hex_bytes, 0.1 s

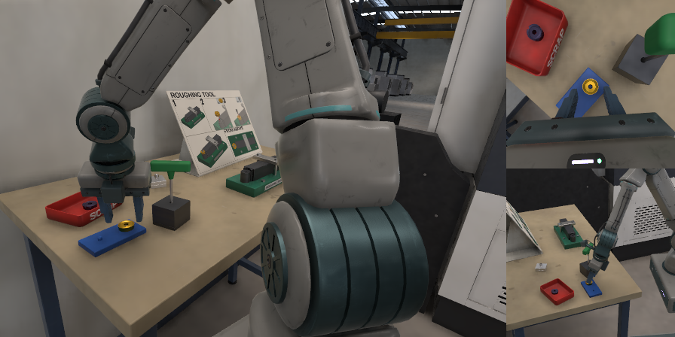R -239 288 495, -8 95 31, 98 1 22, 46. Base. Camera 338, 2 32 95, 100 -8 0

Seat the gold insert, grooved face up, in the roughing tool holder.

8057FF81E800800800957800800800
